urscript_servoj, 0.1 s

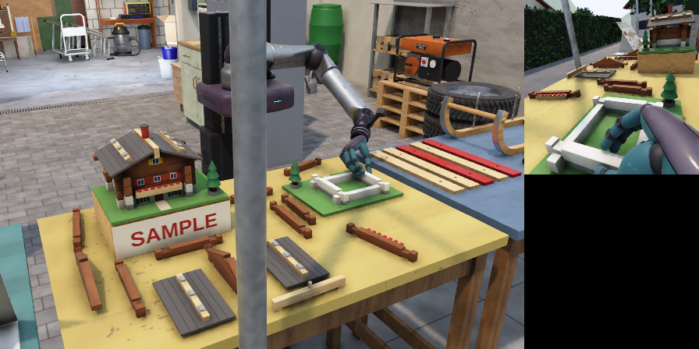R joints -99 96 -60 95 17 42 157, 475 219 49, 72 -9 -69, 5 -98 19, 21, tips 17 27 124, 24 61 125, 9 65 125, -10 42 56, -22 41 51. Torso joints 791. Base. Camera 1541 -727 616, -81 44 -38, 48 88 0
servoj([-1.7346, 1.6746, -1.0494, 1.6595, 0.3049, 0.7381, 2.7350])
rq_move(199)
set_thumb([0.017, 0.027, 0.124])
set_index([0.024, 0.061, 0.125])
set_middle([0.009, 0.065, 0.125])
set_ring([-0.010, 0.042, 0.056])
set_little([-0.022, 0.041, 0.051])
set_torso([0.791])
set_base([0.000, 0.000, 0.0000])

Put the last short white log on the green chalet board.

servoj([-1.7340, 1.6762, -1.0499, 1.6579, 0.3054, 0.7384, 2.7368])
rq_move(174)
set_thumb([0.016, 0.025, 0.124])
set_index([0.024, 0.069, 0.126])
set_middle([0.008, 0.069, 0.125])
set_ring([-0.010, 0.040, 0.063])
set_little([-0.021, 0.039, 0.055])
